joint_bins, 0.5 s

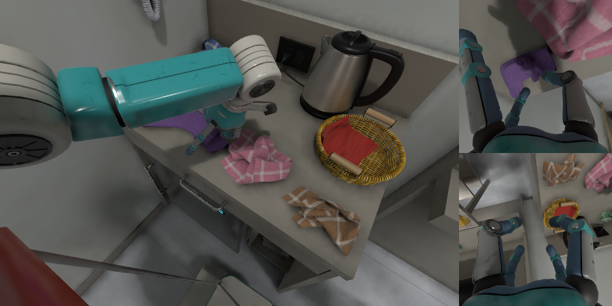R joints 27 44 -43 134 37 -99 38, 360 -198 413, 33 8 -94, 82 48 33, 59, tips 0 -36 123, 37 0 123, 0 36 123, -37 0 123. L joints 20 8 -30 74 -5 -95 115, 423 247 207, 9 40 -91, -11 -91 -41, 30, tips 0 22 123, 95 0 109, 0 -22 123, -96 0 108. Torso joints 641. Base. Head 31 54. Camera 138 38 595, 50 30 -81, 52 -85 0

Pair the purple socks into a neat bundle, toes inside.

128 128 128 128 128 128 128 120 128 128 128 128 128 128 128 128 128 128 128 128 126 135 136 156 142 115 109 61 128 128 128 128 128 128 128 128 128 128 128 128 128 128 128 128 128 128
